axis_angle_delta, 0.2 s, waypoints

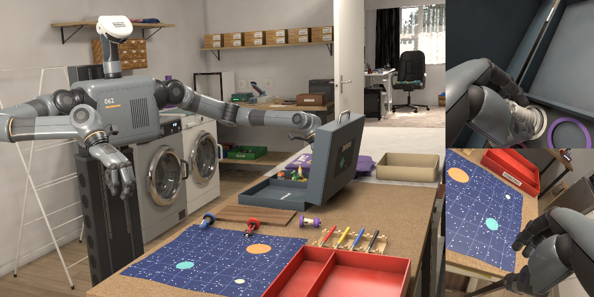R 563 -297 185, 1 -1 -100, 99 16 1, 34, tips 17 21 124, 26 72 125, 6 72 125, -13 40 67. L 540 550 47, 0 1 -100, -95 31 0, 23, tips 17 -25 123, 25 -63 124, 6 -66 124, -14 -43 57. Base. Camera 1761 -885 546, -77 61 -19, 63 78 -5

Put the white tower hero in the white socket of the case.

right position: 0.0 0.0 0.0; gripper: 3.4; thumb: 0.0 0.0 0.0; index: 0.0 0.0 0.0; middle: 0.0 0.0 0.0; ring: 0.0 0.0 0.0
left position: 0.0 0.1 -0.1; rotation: 0.98 0.21 0.00 0.1; gripper: 0.8; thumb: 0.1 -0.7 -0.2; index: 0.0 0.5 -0.1; middle: 0.0 0.2 -0.1; ring: 0.0 0.0 0.0
base: 0.0 0.0 0.0
